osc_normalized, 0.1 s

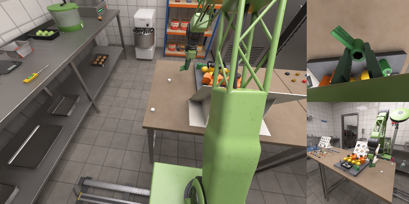R 823 71 88, 0 0 -100, 99 13 0, 27. Base. Camera 16 205 622, 64 9 -77, 13 -99 0

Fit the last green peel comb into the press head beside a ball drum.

[0.023, -0.117, 0.084, 0.000, -0.001, -0.056, 1.00, 0.000, 0.000, 0.000]
